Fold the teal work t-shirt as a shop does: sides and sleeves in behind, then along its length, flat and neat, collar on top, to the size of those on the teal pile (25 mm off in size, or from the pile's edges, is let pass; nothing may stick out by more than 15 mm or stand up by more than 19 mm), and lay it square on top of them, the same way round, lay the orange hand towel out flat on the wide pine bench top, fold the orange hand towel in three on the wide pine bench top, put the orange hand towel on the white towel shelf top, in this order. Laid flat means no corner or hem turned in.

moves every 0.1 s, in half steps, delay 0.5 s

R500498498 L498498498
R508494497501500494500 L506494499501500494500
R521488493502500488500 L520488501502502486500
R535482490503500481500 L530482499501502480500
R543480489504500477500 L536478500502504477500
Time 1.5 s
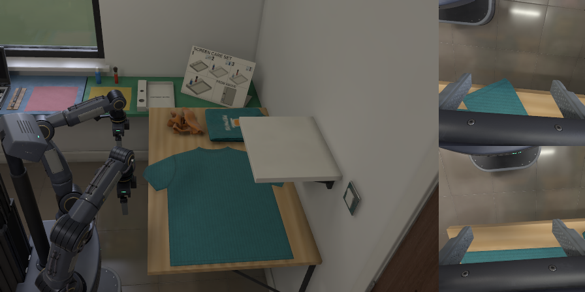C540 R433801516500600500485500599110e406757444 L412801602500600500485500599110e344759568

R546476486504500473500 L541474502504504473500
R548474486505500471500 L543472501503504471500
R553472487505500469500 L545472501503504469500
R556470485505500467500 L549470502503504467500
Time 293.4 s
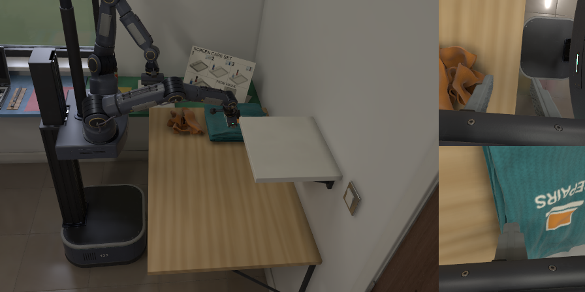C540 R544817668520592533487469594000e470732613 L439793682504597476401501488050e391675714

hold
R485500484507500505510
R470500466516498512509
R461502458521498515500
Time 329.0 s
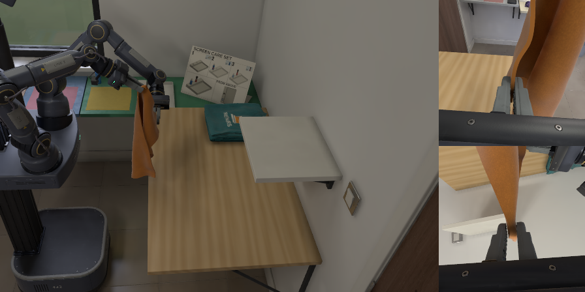C540 R443714582579561513492489599013e343679518 L453763595509538408400500490004e385697667

R500528498504506512500 L484506525511500502500
R500530498504506512500 L484506525510500500500
R500532500504504512500 L482506525512500500500
R498532498504504512500 L482506525512500502500
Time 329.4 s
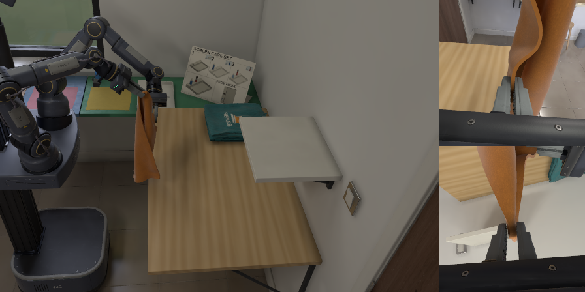C540 R444720581574567512496487599013e344678520 L450764600509544411400500490004e381695668

R498532498504506514500 L482506525512500502500
R498534498502506514500 L480506526514500502500
R498534498502506514500 L480506526514500502500
R496538499505506515500 L480506526512500502500
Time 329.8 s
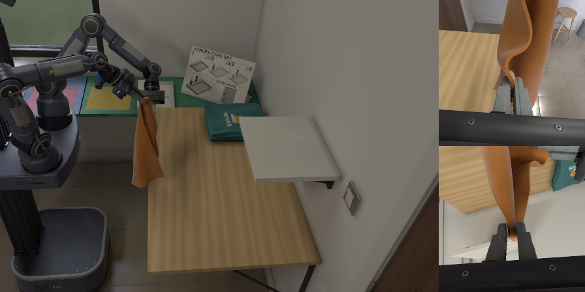C540 R445727581568573511501484599013e346677523 L447766605509552415401500490004e377692668

R496538501507506515500 L482506525512500502500
R496538501504506514500 L482506525514498502500
R496540499504506514500 L479504524514498502500
R494540499505506515500 L479506524514500502500
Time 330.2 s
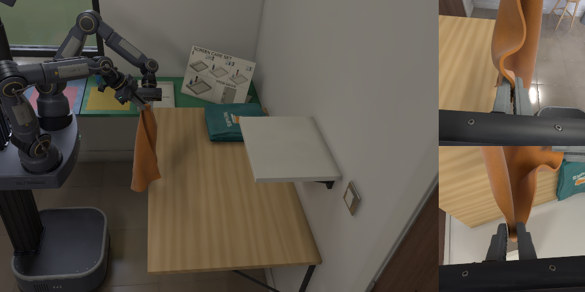C540 R445735581560579510507482598013e349676526 L443767611509560421401500489004e373689668

R494540499505506515500 L481504523514500500500
R496540499505506515500 L481504523514500502500
R494542501505506517500 L481504519516500501500
R494542501507506517500 L481504517516500501500
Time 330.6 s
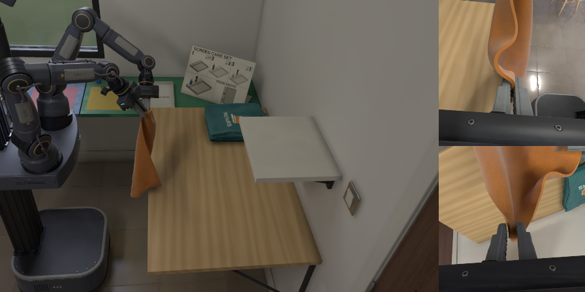C540 R444744581552585510514479597013e352676530 L439769616508568427401499488004e369686668

R494544499507508515500 L481502517516500501500
R492544501507510517500 L480502515516500501500
R490546504511516518500 L482502515517500503500
R489546506517520519500 L484500515515500504500
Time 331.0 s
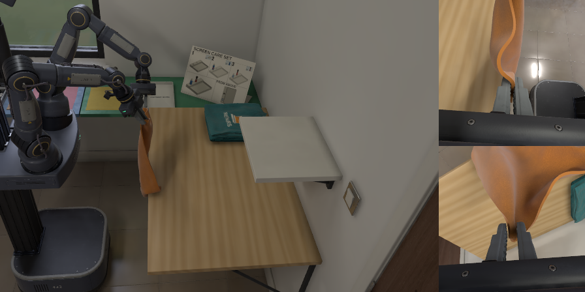C540 R444752581543590511521478595013e355676533 L436770621508575434401500488004e366684667

R485548507520522521500 L482500515516500501500
R483548509520524521500 L480502515516500501500
R480548511518524521500 L482502515516500501500
R478548514518522521500 L484500515516500501500
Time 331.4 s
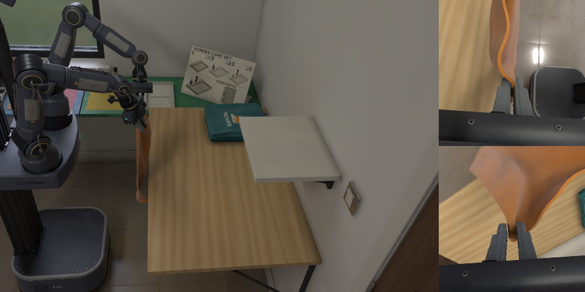C540 R443763581530594514533476591013e362676538 L432771625507583445401500488004e361681665

R476546516519522519500 L484500513516500501500
R476546516519524519500 L482500513516500501500
R476544516517524519500 L482500513515500504500
R476540516517522519500 L484500513515500504500
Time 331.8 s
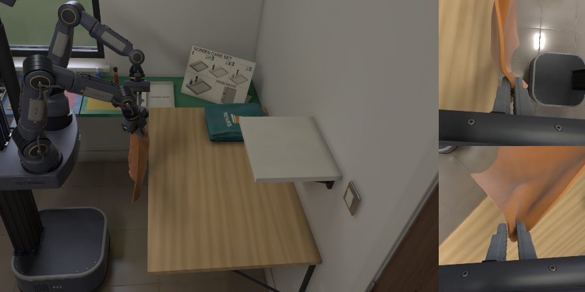C540 R439775583517596524553471580013e368678540 L428772628506590456401500488004e358680663

R478538516519520519500 L484498513516500501500
R481534517519518519500 L484498511516500501500
R481532517519516519500 L484498511514500502500
R481530517519512517500 L485500510514500502500
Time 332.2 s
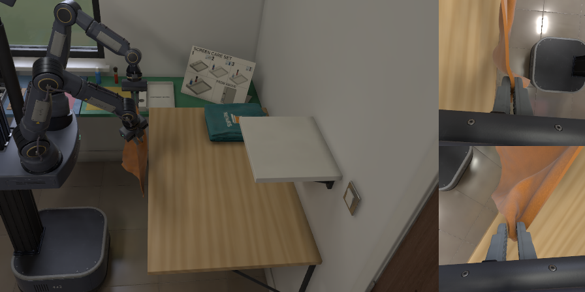C540 R435785587508593535570470565013e375680541 L425772631504594467401500488004e355678662

R481530519519512517500 L485498510514500502500
R481528519519512517500 L485498510514500502500
R481526519519510515500 L487498510514500502500
R481524519517510516500 L487496508514500502500
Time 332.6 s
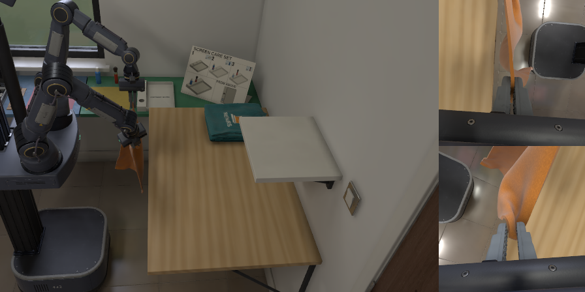C540 R431792590501589546582473551013e380683540 L422772634503597477401500488004e353677660

R481524521517510516500 L487496508512500502500
R481524521516510514500 L487496508512500502500
R483522519516510514500e531530489 L487496506512500502500
R483518519516508514490e531532491 L487498506512500502500
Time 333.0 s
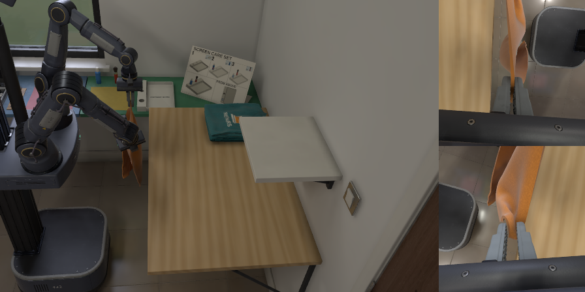C540 R427800595494580560590478539013e390690536 L419772636502599489401500488004e351677658

R485516519514508512500e528530487 L489498506510500500500
R490510512e517520491 L492498503506500499500
R495502505502502502500 L496498501502500500500
R498498500500500500503
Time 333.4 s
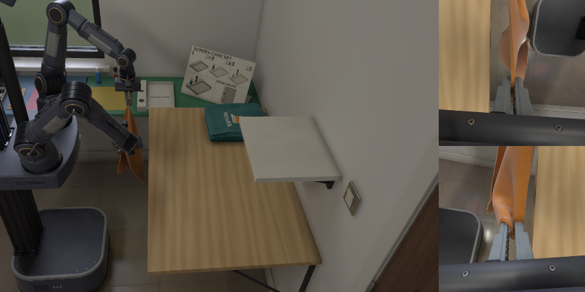C540 R423805600490571570595484529008e397697532 L417772638500600499401500488004e350676656

hold
hold
hold
hold
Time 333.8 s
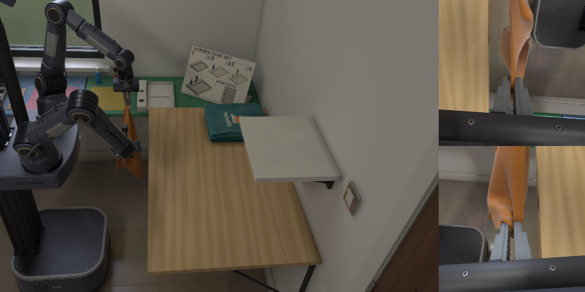C540 R421807603489565575596488524005e401701530 L416772638500600504401500488004e349676655

hold
hold
hold
hold
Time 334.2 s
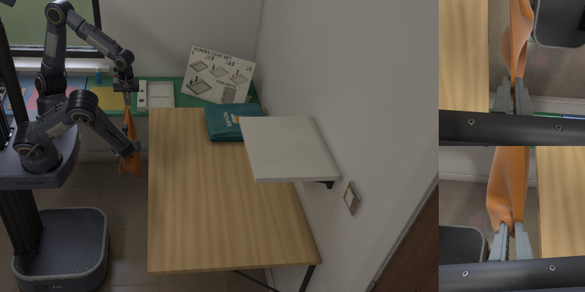C540 R421807603489565575596488524008e401701531 L416772638500600504401500488004e349676655

hold
hold
hold
hold
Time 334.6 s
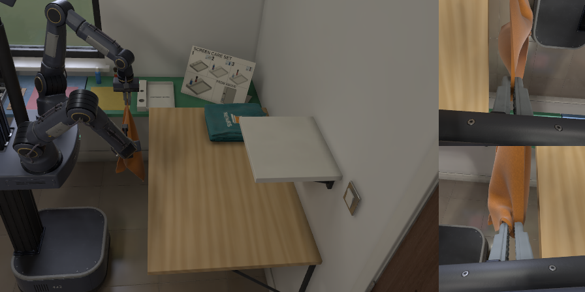C540 R421807603489565575596488524008e401701531 L416772638500600504401500488004e349676655

hold
hold
hold
hold
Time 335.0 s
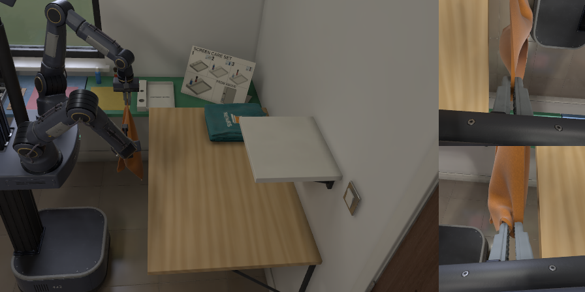C540 R421807603489565575596488524008e401701531 L416772638500600504401500488004e349676655

hold
hold
hold
hold
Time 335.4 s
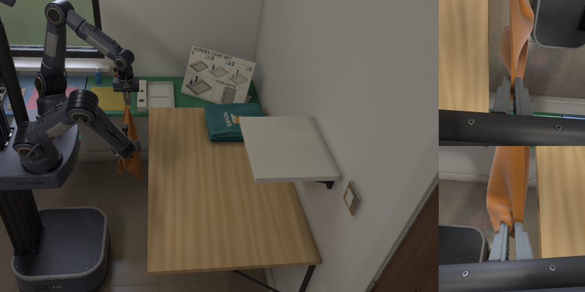C540 R421807603489565575596488524008e401701531 L416772638500600504401500488004e349676655

hold
hold
hold
hold
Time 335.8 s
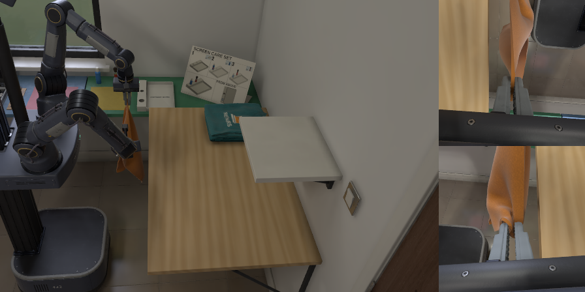C540 R421807603489565575596488524008e401701531 L416772638500600504401500488004e349676655

hold
hold
hold
hold
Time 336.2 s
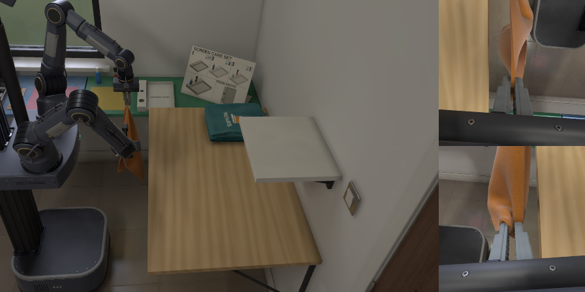C540 R421807603489565575596488524008e401701531 L416772638500600504401500488004e349676655

hold
hold
hold
hold
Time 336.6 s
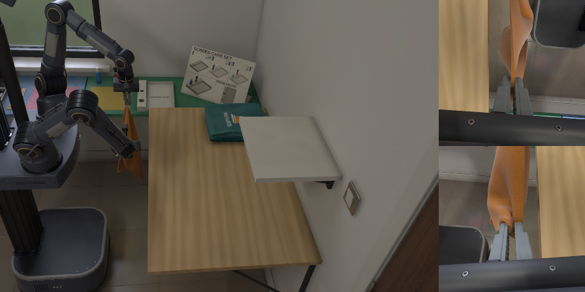C540 R421807603489565575596488524008e401701531 L416772638500600504401500488004e349676655

hold
hold
hold
hold
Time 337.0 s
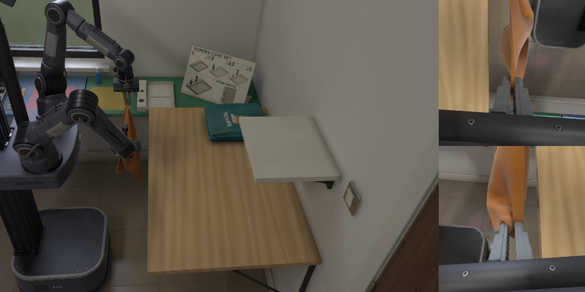C540 R421807603489565575596488524008e401701531 L416772638500600504401500488004e349676655

hold
hold
hold
hold
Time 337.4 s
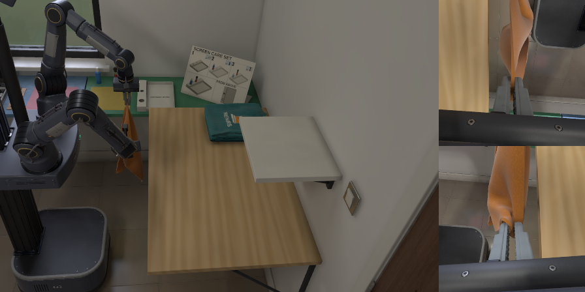C540 R421807603489565575596488524008e401701531 L416772638500600504401500488004e349676655

hold
hold
hold
hold
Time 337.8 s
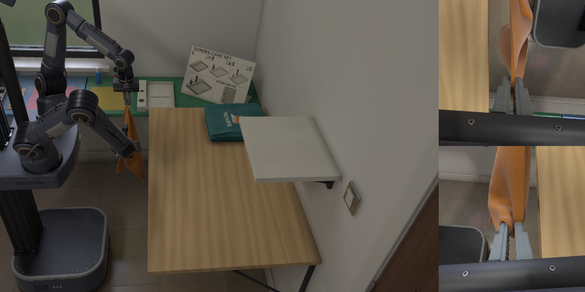C540 R421807603489565575596488524008e401701531 L416772638500600504401500488004e349676655

hold
hold
hold
hold
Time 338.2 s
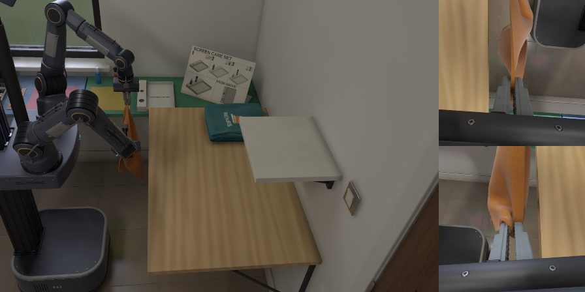C540 R421807603489565575596488524008e401701531 L416772638500600504401500488004e349676655

hold
hold
hold
hold
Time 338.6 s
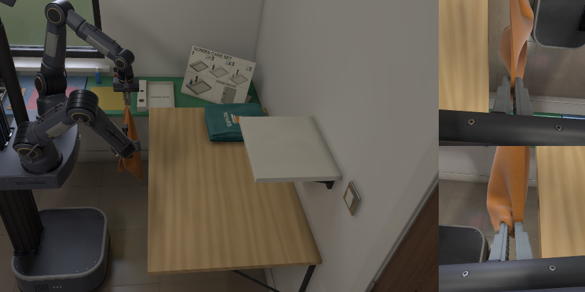C540 R421807603489565575596488524008e401701531 L416772638500600504401500488004e349676655

hold
hold
hold
hold
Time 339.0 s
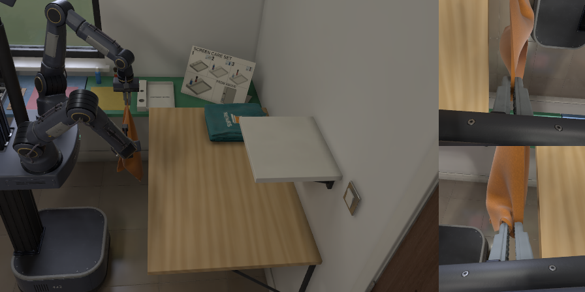C540 R421807603489565575596488524008e401701531 L416772638500600504401500488004e349676655

hold
hold
hold
hold
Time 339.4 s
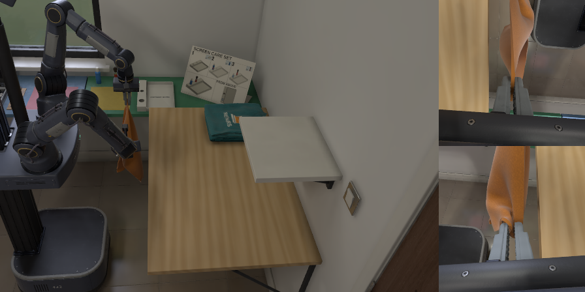C540 R421807603489565575596488524008e401701531 L416772638500600504401500488004e349676655

hold
R496500503505504503524
R494504503507506505500
R492506503509506507500
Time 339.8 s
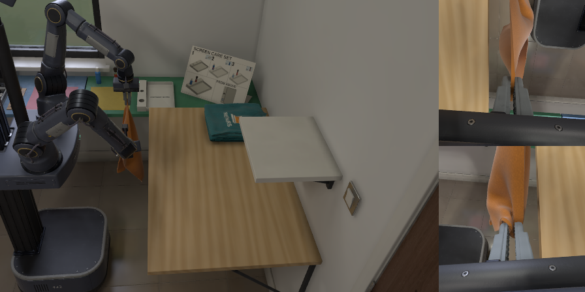C540 R421807603489565575596488524008e401701531 L416772638500600504401500488004e349676655

R492508503510508511500
R490510504514508512500
R492508503518508513500
R494510501518506511500
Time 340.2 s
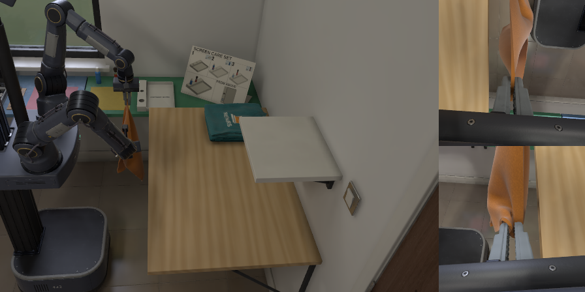C540 R421808603490563577597489522008e402702529 L416772638500600504401500488004e349676655

R494510501514504510500
R494506501509504505500
R498500500502502502500
R498498500
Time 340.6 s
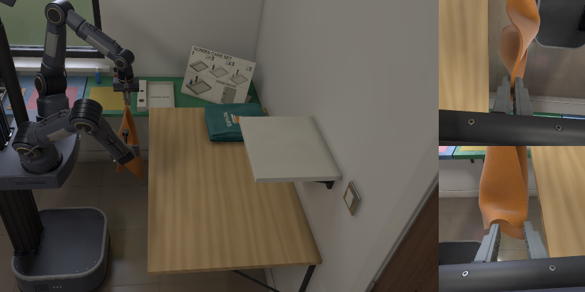C540 R420810604489553584599496515032e405709525 L416772638500600504401500488004e349676655

hold
hold
hold
hold
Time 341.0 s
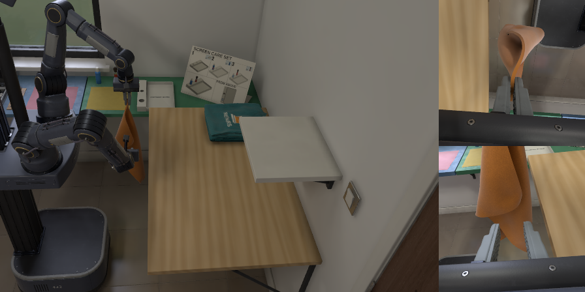C540 R419811604489547588599500513032e408714522 L416772638500600504401500488004e349676655

hold
hold
hold
hold
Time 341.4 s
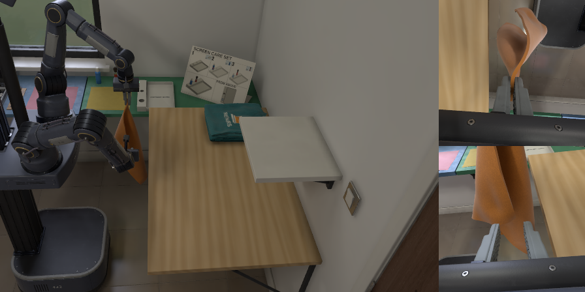C540 R419811604489547587599500513032e408714522 L416772638500600504401500488004e349676655

hold
hold
hold
hold
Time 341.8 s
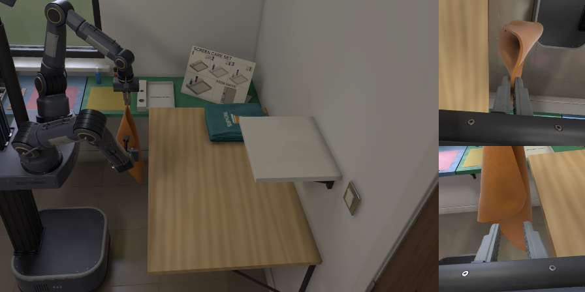C540 R419811604489547587599500513032e408714522 L416772638500600504401500488004e349676655

hold
hold
hold
hold
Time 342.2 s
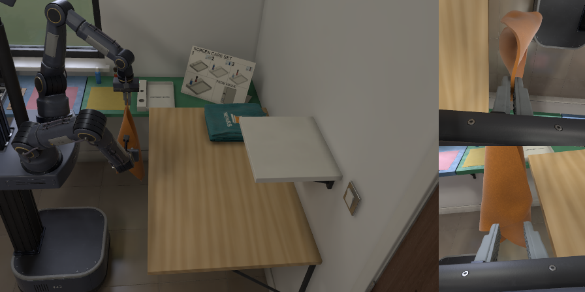C540 R419811604489547587599500513032e408714522 L416772638500600504401500488004e349676655

hold
hold
hold
hold
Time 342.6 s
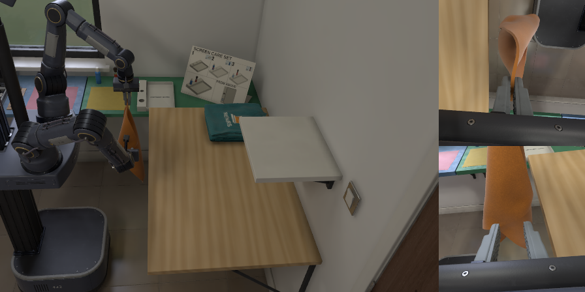C540 R419811604489547587599500513032e408714522 L416772638500600504401500488004e349676655

hold
hold
hold
hold
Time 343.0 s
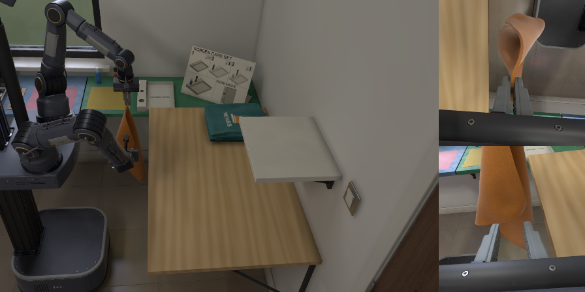C540 R419811604489547587599500513032e408714522 L416772638500600504401500488004e349676655

hold
hold
hold
hold
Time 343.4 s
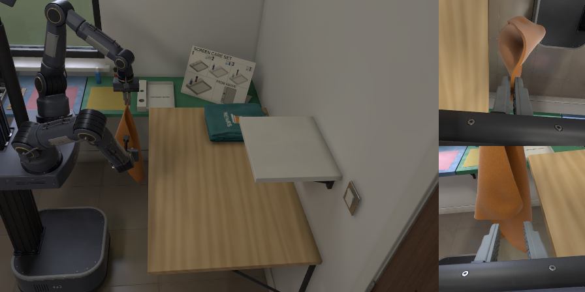C540 R419811604489547587599500513032e408714522 L416772638500600504401500488004e349676655

hold
hold
hold
hold
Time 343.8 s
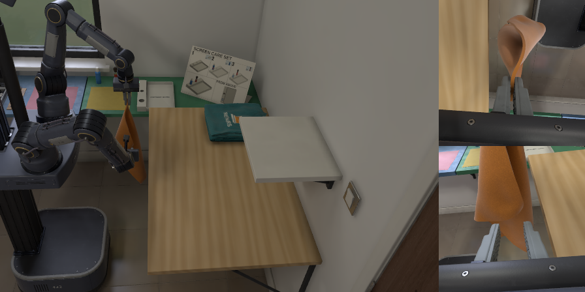C540 R419811604489547587599500513032e408714522 L416772638500600504401500488004e349676655

hold
hold
hold
hold
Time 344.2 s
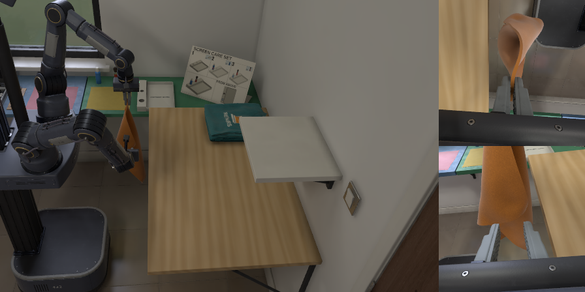C540 R419811604489547587599500513032e408714522 L416772638500600504401500488004e349676655

hold
hold
hold
hold
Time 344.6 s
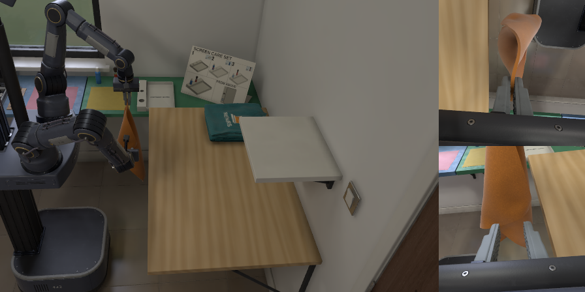C540 R419811604489547587599500513032e408714522 L416772638500600504401500488004e349676655

hold
hold
hold
hold
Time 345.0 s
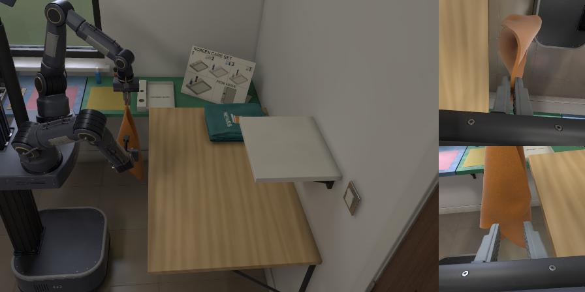C540 R419811604489547587599500513032e408714522 L416772638500600504401500488004e349676655

hold
hold
hold
hold
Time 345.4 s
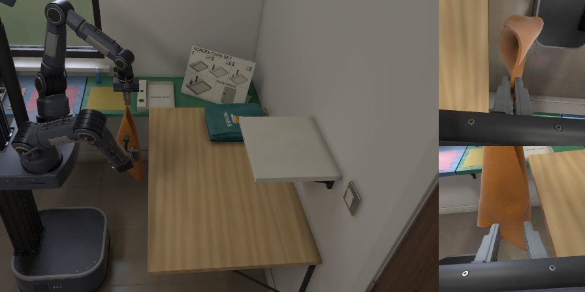C540 R419811604489547587599500513032e408714522 L416772638500600504401500488004e349676655

hold
hold
hold
hold
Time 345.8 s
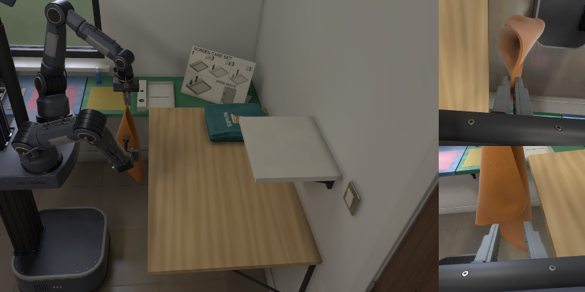C540 R419811604489547587599500513032e408714522 L416772638500600504401500488004e349676655

hold
hold
hold
hold
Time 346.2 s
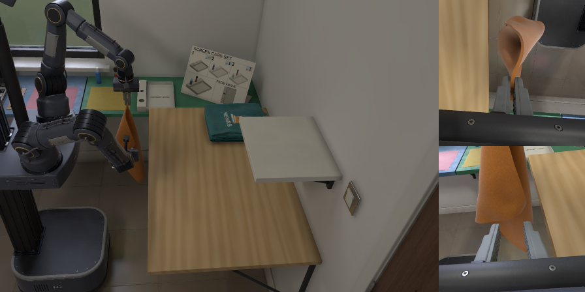C540 R419811604489547587599500513032e408714522 L416772638500600504401500488004e349676655

hold
hold
hold
hold
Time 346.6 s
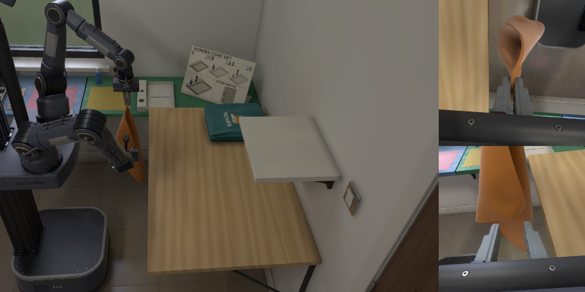C540 R419811604489547587599500513032e408714522 L416772638500600504401500488004e349676655

R496498501502498500500 L498500500500508500500
R496496501502494500500 L500500498500518500500
R496496501502492500500 L500498498500522500500
R496496501502492502500 L500498498500524500500
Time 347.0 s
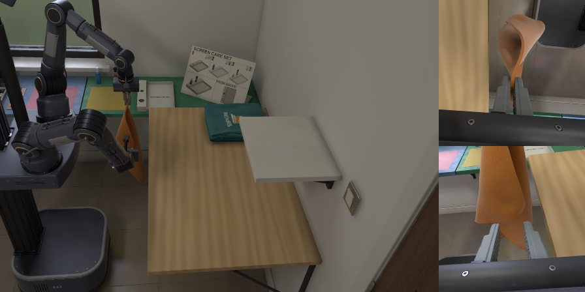C540 R419811604489547587599500513032e408714522 L416772638500600504401500488004e349676655

R494496501502492502500 L502498498500528500500
R494498501502490500500 L502498498500530500500
R494498503504490501500 L500498498500530500500
R494496503504490501500 L500498498500532500500
